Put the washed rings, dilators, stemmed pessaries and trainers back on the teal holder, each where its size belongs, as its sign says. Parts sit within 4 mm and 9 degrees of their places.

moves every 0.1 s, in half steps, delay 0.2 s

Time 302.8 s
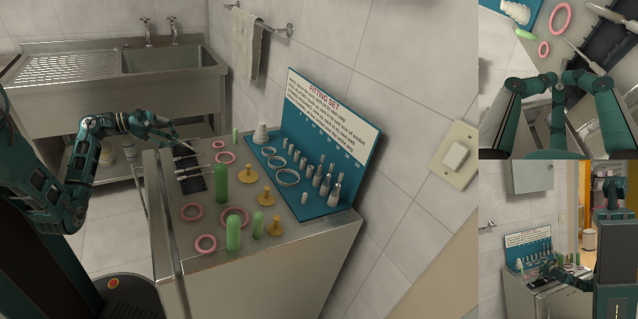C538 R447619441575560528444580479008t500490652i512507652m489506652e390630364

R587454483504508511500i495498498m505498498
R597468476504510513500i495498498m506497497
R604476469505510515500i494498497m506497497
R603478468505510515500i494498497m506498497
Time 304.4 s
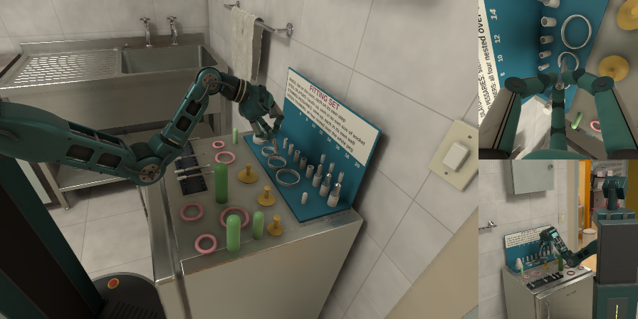C538 R530601417547587517411546507008t500490652i512507652m489506652e445601381

R595498474502508512500i494499497m507498497
R582502481503508510500t500501500i494499498m507499497
R558506492502506506500i494499498m506499497
R537508499503504503500i494499498m507499497
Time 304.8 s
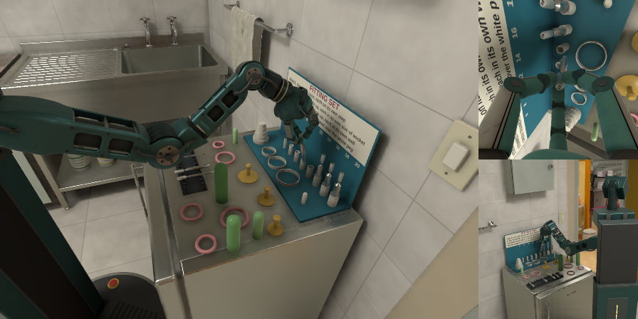C538 R550601411538591515408536514008t500490652i512507652m489506652e458585379

R518506503i493499497m507499497
R505502503i493499497m507499497
Ri494499497m507499497
Ri494499497m506499497
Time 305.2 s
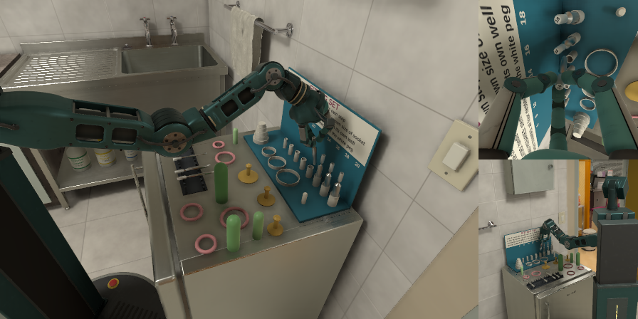C538 R555602410537592516408535517008t500489652i512507652m489506652e461579379

R498502501i494499498m506499498
R493510504i494499498m507499497
R489518506i494499498m507498497
R492524507i493499498m507498497
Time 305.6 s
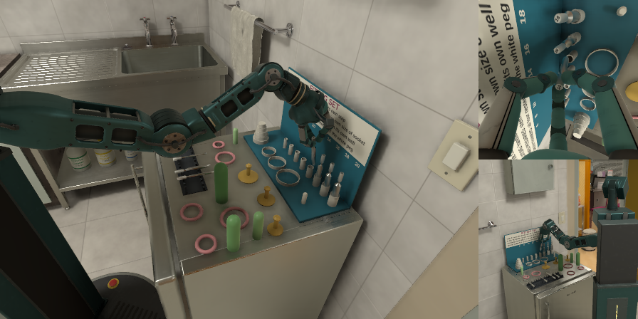C538 R554603411537591516408535516008t500489652i512507652m489507652e461580379

R500524506i493499497m507498497
R509520510i494499497m507499497
R516516512i494499497m507499497
R521514514i494499497m507499497
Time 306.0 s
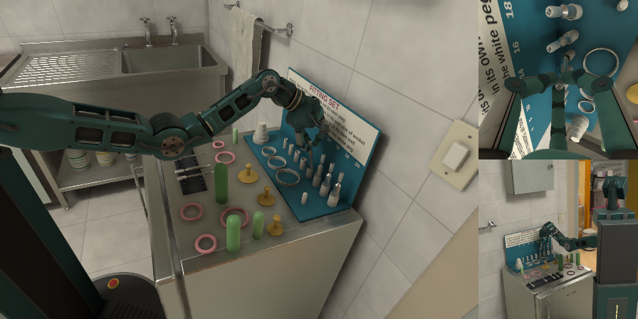C538 R554608413537591516408535516008t500489652i512507652m489506652e460582379

R524516516500500500500i494499498m507499497
R519522513i494499498m507499497
R511526509i494499498m507499497
R505520503i494499498m507498497
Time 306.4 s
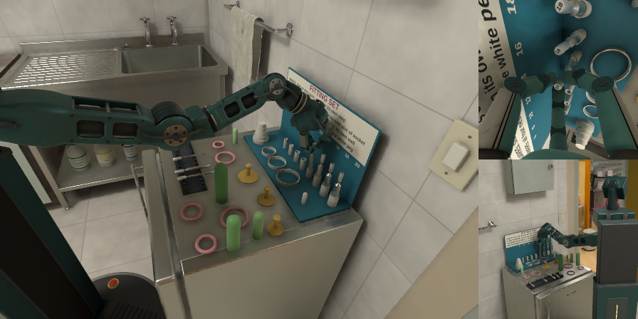C538 R559612416537592515408535516009t500489653i512507651m489507652e462574381

Ri495500498m506499497
Ri496500499m506499498
R500502500i496500499m506499498
Rt500501499i497500499m504499498
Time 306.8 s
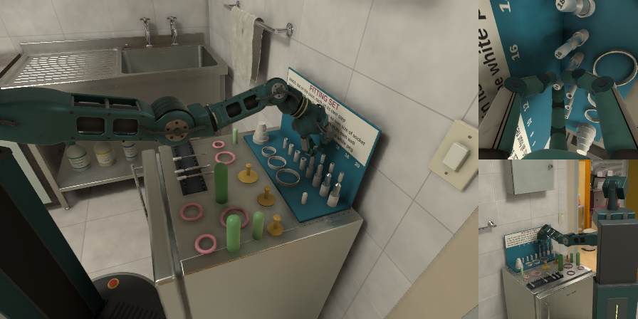C538 R559614416537591516408535516009t500489653i512507651m488507653e462573381

Rt500501500i499500500m502500499
Rt500499500i501500500m499500500
Ri501501500m499501500
Rt500498500i502501500m498501500
Rt500497500i502501500m498501500
Rt500494500i505503500m496502500
Rm498501500
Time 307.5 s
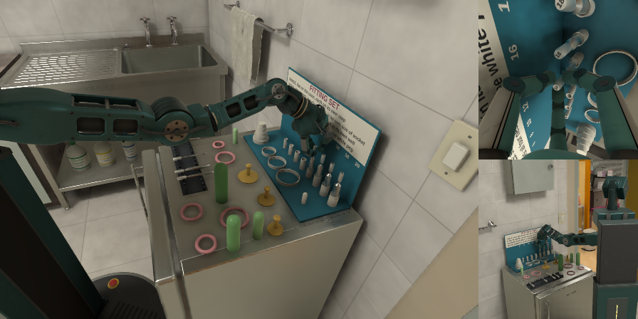C538 R559615416537592516408535516013t500487653i513508651m486508653e462573381

Rt500496500i502501501m498501500
hold
R500496500
R497482499
